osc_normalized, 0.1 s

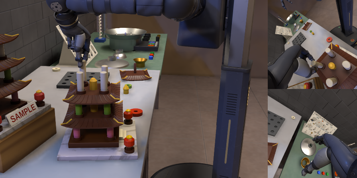R 438 -319 316, 0 0 -100, 100 5 0, 96, tips 15 -12 123, 21 106 124, 4 106 125, -13 107 122, -28 104 102. L 305 541 257, 0 5 -100, -12 99 5, 7, tips 16 -31 124, 16 -61 125, 6 -45 64, -10 -42 57, -22 -41 52. Base. Camera -232 1452 540, 35 -87 -34, -93 -37 0

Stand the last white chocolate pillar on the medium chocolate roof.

[0.000, 0.000, 0.000, 0.000, 0.000, 0.000, -1.00, 0.000, 0.000, 0.000, 0.000, 0.000, 0.000, 0.000, 0.000, 0.000, 0.000, 0.000, 0.000, 0.000, 0.000, 0.000, -0.002, 0.004, -0.028, 0.000, 0.000, 0.000, 1.00, 0.000, 0.000, 0.000, 0.000, 0.000, 0.000, 0.000, 0.000, 0.000, 0.000, 0.000, 0.000, 0.000, 0.000, 0.000, 0.000, 0.000, 0.000]
